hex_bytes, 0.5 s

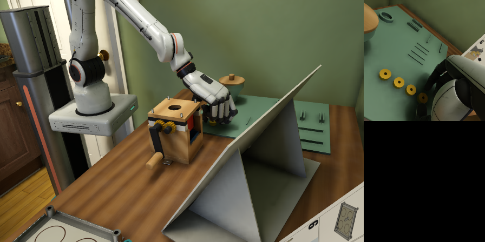R 81 448 834, 0 100 0, 91 0 -41, 20, tips 24 38 155, 24 95 157, 9 62 105, -14 57 94, -30 56 85. Base. Camera 463, -3 46 89, 100 6 0

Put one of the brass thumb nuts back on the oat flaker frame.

7FE800852800800800E5A80C83B7FD8077C57FE800800800800800800800800800800800800
